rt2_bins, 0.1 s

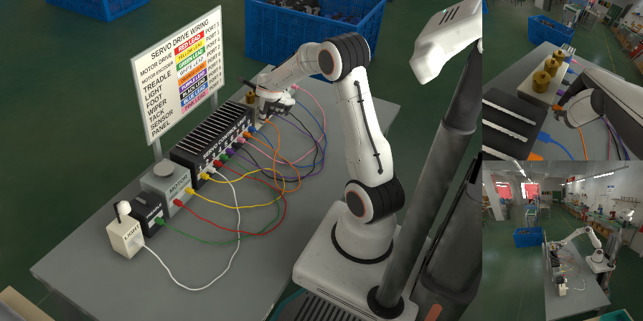R 594 -387 74, 26 0 -97, -1 -100 -1, 3, tips 22 48 177, 23 80 178, 10 64 89, -15 61 79, -31 60 72. Base. Camera -65 811 1095, 40 -62 -67, -84 -54 -1

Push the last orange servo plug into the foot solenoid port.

0 128 128 128 128 128 128 255 128 130 127 129 126 127 128 128 128 128 128 128 128 128 128 128 128 128
